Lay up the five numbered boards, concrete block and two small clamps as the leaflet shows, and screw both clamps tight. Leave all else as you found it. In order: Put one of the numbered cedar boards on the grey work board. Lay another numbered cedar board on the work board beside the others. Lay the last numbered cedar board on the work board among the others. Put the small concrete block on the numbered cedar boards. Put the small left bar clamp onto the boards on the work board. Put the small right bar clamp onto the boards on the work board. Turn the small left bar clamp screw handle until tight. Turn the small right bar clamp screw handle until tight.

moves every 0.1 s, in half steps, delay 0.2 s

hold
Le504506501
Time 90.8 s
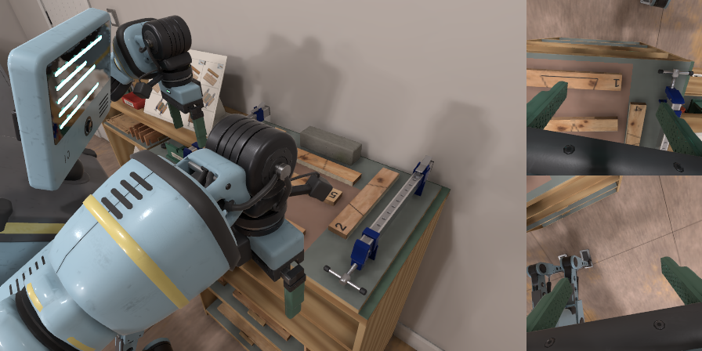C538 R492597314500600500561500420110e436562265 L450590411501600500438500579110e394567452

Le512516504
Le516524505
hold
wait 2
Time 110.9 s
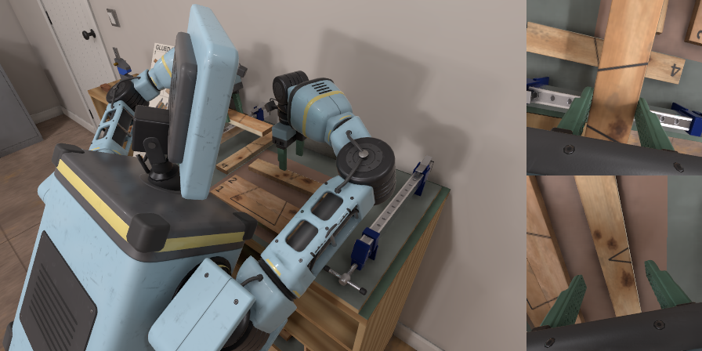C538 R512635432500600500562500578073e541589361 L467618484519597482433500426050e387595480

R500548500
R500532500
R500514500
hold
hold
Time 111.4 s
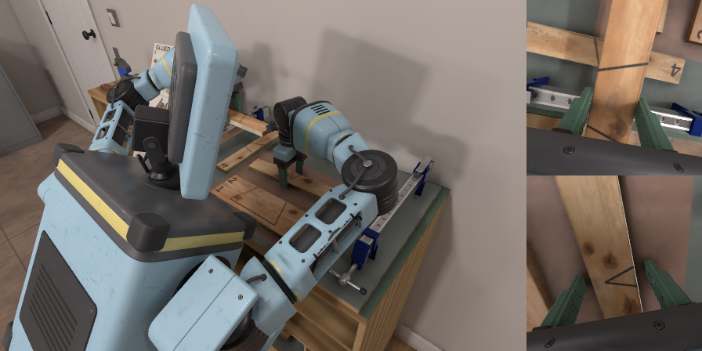C538 R512646432500600500562500578073e542594361 L467618484519597482433500426050e387595480

R500500500500500500460
R500500500500500500460
R500500500500500500460
R500500500500500500460
R500500500500500500490
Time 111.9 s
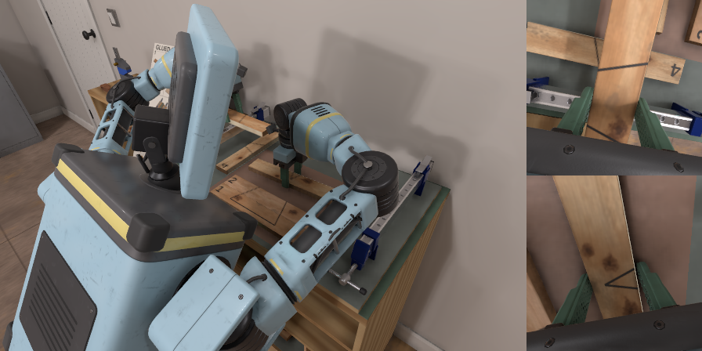C538 R512646432500600500562500578051e542594361 L467618484519597482433500426050e387595480

R500500500500500500490
R500500500500500500490
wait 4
R502474499500506500500
R508448493500514500500 L501500497
R533432472500536500500 L512502479
R560432452500560500500e523460439 L527504457
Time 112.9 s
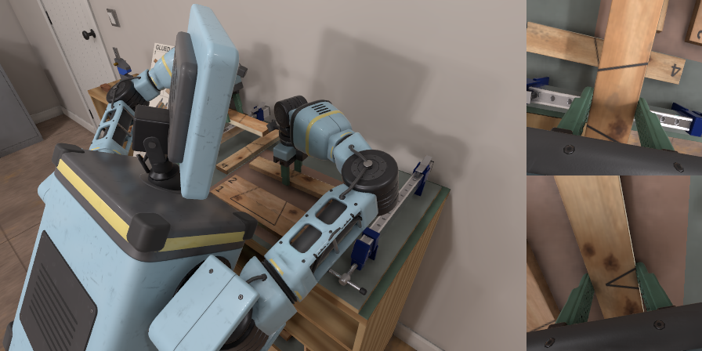C538 R513639431500600500569500573050e542591360 L468619483519597482433500426050e387595480

R575444440500574500500e528462427 L545508429
R577460435500578500500e531476424 L559512408
R576470438498580501500e528484427 L566514397
R574476439498580501500e521486433 L567516394
R574476439500580500500e519488432 L569516394500502500500
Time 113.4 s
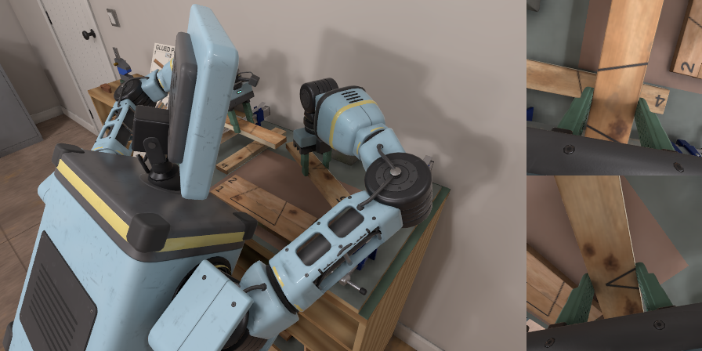C538 R533627414500600500600500510050e549583342 L482622461519597483433500426050e397593479

R578476437499578498500e516492431 L568514392
R583474433500576500500e512490430 L567516392499502498500
R583474433500572500500 L565522395
R568478445500556500500 L560538405
R550484460497536499500e512518468 L551552421e562510472
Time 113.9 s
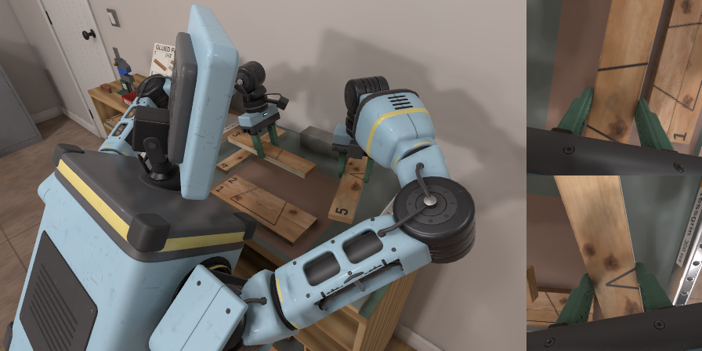C538 R552621398500600501585501447050e553581322 L499626435519597483432500427050e419590472

R527490480499518498500 L529556456e536516488
L508550487e513518500
R498500501 L498530501
hold
L500500500
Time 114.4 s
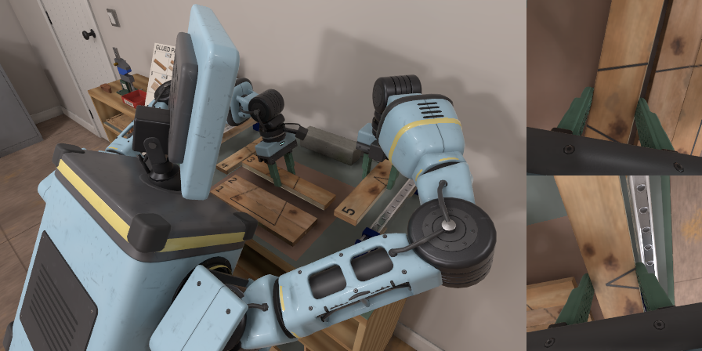C538 R559619392500600500575500433050e555584318 L506639424519597483432501427050e428594469

hold
L498502501
L490516497
L485530493498498501500
L488532496
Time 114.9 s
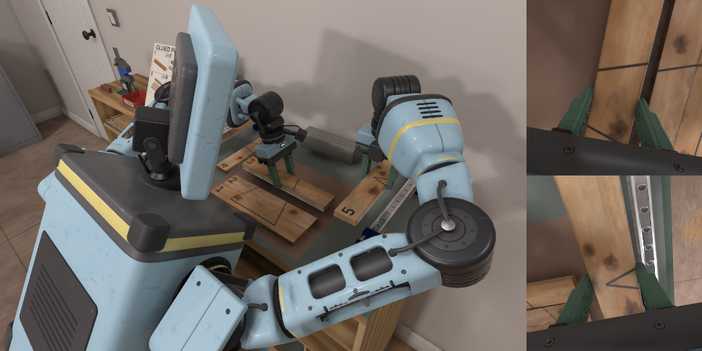C538 R559619392500600500575500433050e555584318 L505641423519597483432501427050e427595469

L496524499500498500510
L498514501500498500507
hold
L500500500
hold
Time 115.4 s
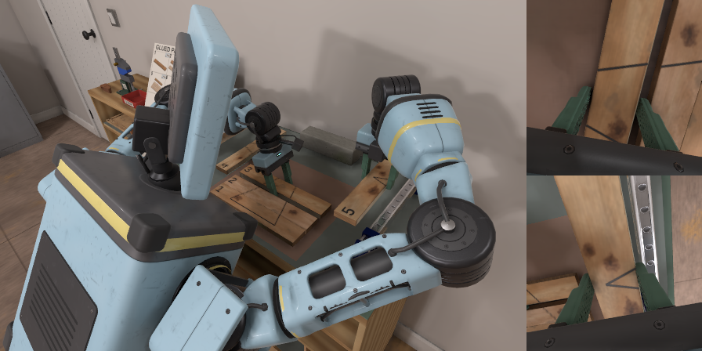C538 R559619392500600500575500433050e555584318 L503646423519596482433500426057e426597471

L502496499497500503500
L500494500492500507500
L500494500486500513500
L501492502482500517500
L501490502481502517500
L500490500481502517500
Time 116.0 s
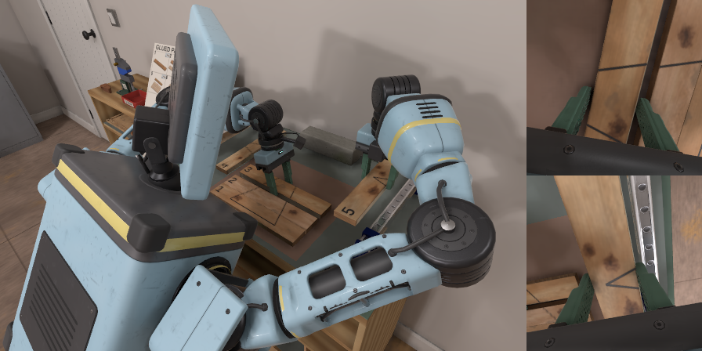C538 R559619392500600500575500433050e555584318 L503645423511596473434487426057e428599470

L500492500484500514500
L500494500491500510500
L496496495495500504500
L492498490
L490500489
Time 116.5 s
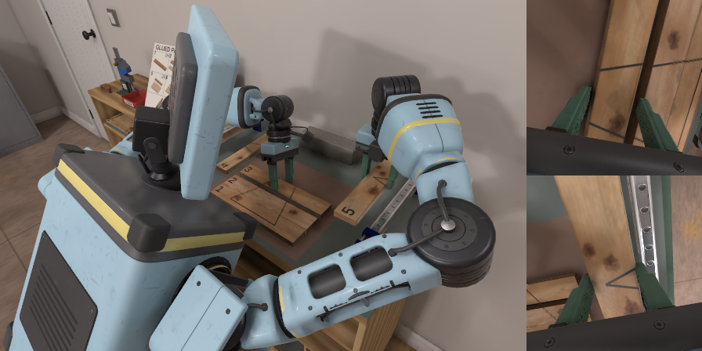C538 R559619392500600500575500433050e555584318 L503643422500592462435471429057e431602469

L490500489
L490500489
L490500491
L494500494
hold
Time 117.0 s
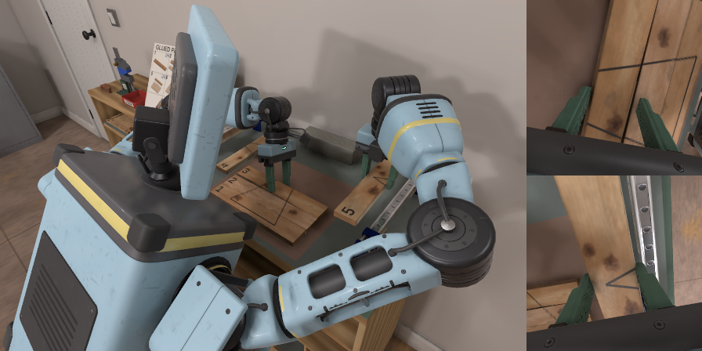C538 R559619392500600500575500433050e555584318 L501643420501592462435471429057e430602470

hold
L504488507511500490500e491476499
L509474514523500481500
L505460515518498485500
L495458523507492496516
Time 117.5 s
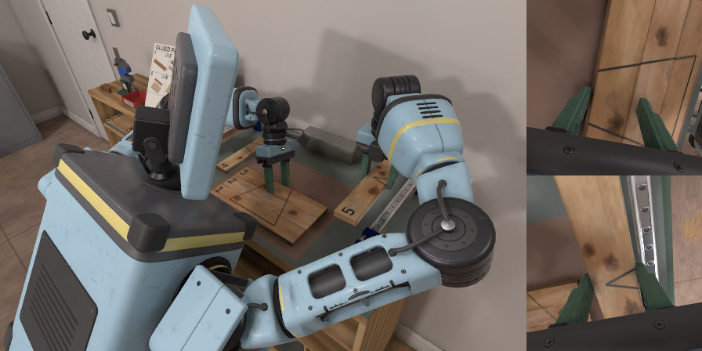C538 R559619392500600500575500433050e555584318 L501640421508595469434482427057e428597470

L482462557507468502500
L471468588510442505500
L467476596511428509500
L467482590510424511500e447464506
L470484584510424511500
